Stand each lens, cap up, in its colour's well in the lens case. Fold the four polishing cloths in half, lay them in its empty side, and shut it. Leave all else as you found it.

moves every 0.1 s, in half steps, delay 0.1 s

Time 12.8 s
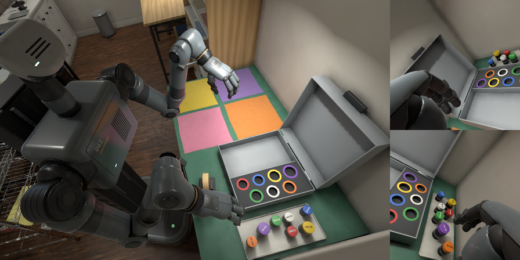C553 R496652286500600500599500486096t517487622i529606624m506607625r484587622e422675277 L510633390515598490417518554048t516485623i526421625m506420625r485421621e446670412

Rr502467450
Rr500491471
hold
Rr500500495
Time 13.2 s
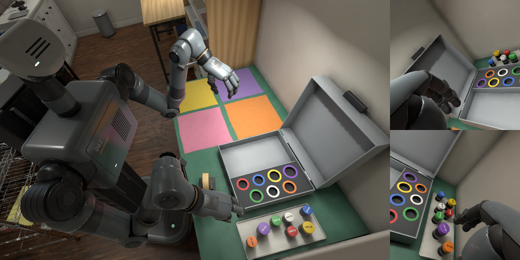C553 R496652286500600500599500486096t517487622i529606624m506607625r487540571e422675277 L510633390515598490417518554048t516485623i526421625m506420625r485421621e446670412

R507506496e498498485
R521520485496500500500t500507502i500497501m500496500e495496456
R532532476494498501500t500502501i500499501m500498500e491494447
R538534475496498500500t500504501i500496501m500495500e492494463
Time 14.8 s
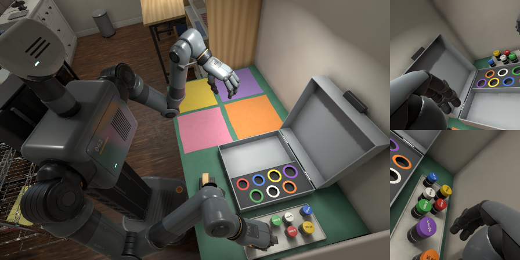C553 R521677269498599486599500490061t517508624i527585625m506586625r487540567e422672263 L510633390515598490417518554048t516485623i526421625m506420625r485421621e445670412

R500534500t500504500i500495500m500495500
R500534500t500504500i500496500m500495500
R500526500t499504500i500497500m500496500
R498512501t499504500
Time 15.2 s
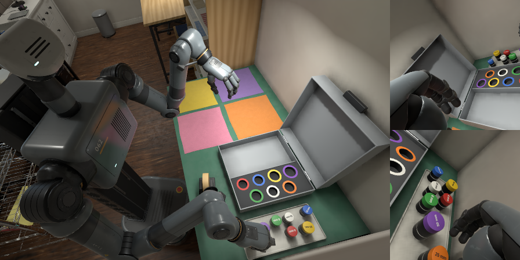C553 R521685269498599486599500490051t517512624i526579625m506579625r487540567e418673263 L510633390515598490417518554048t516485623i526421625m506420625r485421621e445670412

Rt500505500i500497500m500497500r500500499
R500500500t500501500i500499500m500499500r500499500
Rt500501500r500499500
R500506500i500501500m500501500r500500501
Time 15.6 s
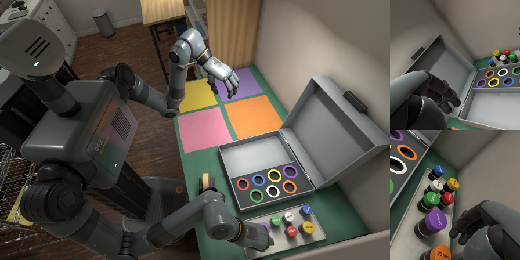C553 R521686270499599486599500490044t517516624i526577625m506577625r487540566e417673263 L509633390515598490417518554048t516485623i526421625m506420625r485421621e445670412

R500516500r500501500
R500524500
R500526500
R500524500
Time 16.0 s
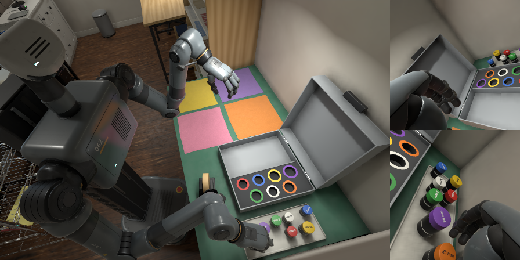C553 R521689269498599486599500490045t517516624i526578625m506578625r487540567e416674264 L510633390515598490417518554048t516485623i526421625m506420625r485421621e445670412

R500518500
R500512500
hold
hold
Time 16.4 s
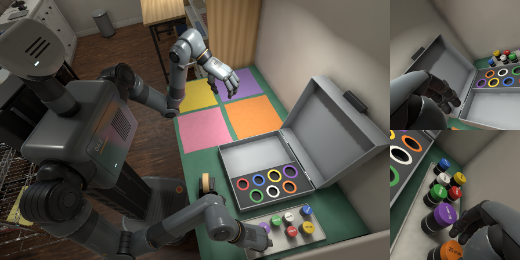C553 R521693269498599486599500490046t517516624i526578625m506578625r487541567e415674264 L510633390515598490417518554048t516485623i526421625m506420625r485421621e445670412

Rt500502500i500498500m500498500
Rt500508500i499492500m500492500
Rt500512500i499488500m500488500
Rt500512500i499488500m500488500
Rt500509500i499494500m500495500
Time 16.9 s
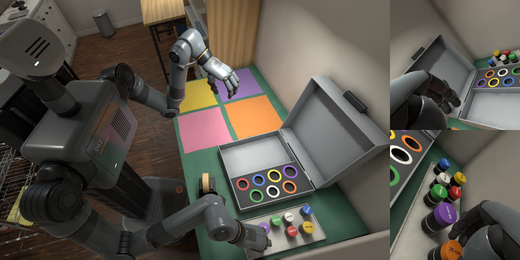C553 R521693269499599486599500490037t517520624i526573625m506573625r487541567e415674264 L510633390515598490417518554048t516485623i526421625m506420625r485421621e445670412

Rt501502499i500499499m500499499
Rt501507498i500497499m500498498r500500498
Rt501511497i500494498m500495497r500500497
Rt501512497
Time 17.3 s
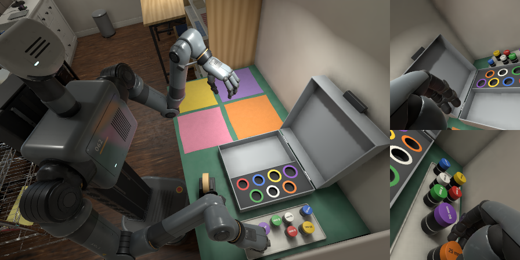C553 R521693269499599486599500490029t517524624i525568625m506569625r487541566e415674264 L510633390515598490417518554048t516485623i526421625m506420625r485421621e445670412

Rt501512497i499492498m500493498r500500497
Rt501512497r500500497
hold
Rr500500497
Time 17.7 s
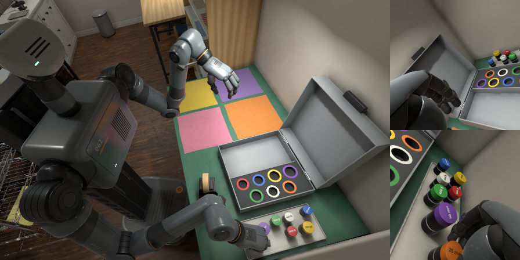C553 R521693269499599486599500490027t517524623i525568625m506568624r487541562e415674264 L510633390515598490417518554048t516485623i526421625m506420625r485421621e445670412

R500498500
R500492500
R500484500r500501497
R500470500
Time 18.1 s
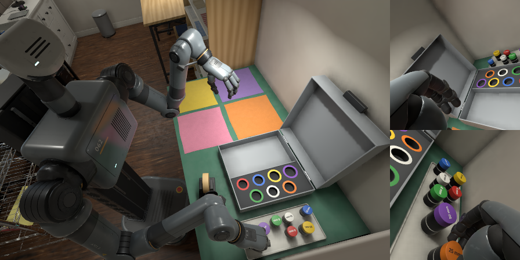C553 R521693269499599486599500490027t517524623i525568625m506568624r487541560e415674264 L510633390515598490417518554048t516485623i526421625m506420625r485421621e445670412

R500456500
R500440500
R500432500r500501499
R503440505
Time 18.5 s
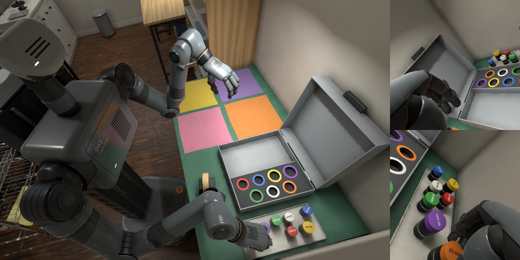C553 R521683269499599486599500490027t517524623i525568625m506568624r487542557e418673263 L510633390515598490417518554048t516485623i526421625m506420625r485421621e445670412

R510454513
R528474530
R544492546
R552498555
